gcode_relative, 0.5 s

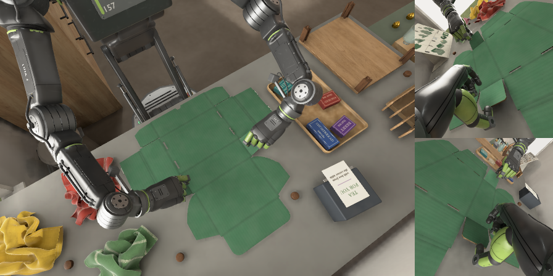R 566 -158 33, 0 11 -99, 5 99 11, 31, tips 17 15 107, 16 78 107, 6 44 74, -10 40 66, -22 39 60. L 568 156 34, 0 -11 -99, -5 99 -11, 31, tips 17 -15 108, 16 -77 108, 6 -44 74, -10 -40 66, -21 -39 60. Base. Camera 749 -104 741, -36 16 -92, 53 84 -6

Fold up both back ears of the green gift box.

T1 G91 G1 X0.8 Y2.8 Z3.3 A0.0 B0.0 C0.0 S28.4
T1 M100 (thumb) 0.1 -2.6 0.7
T2 G91 G1 X0.9 Y-2.2 Z3.1 A0.0 B0.0 C0.0 S29.4
T2 M100 (thumb) -0.5 2.1 1.0
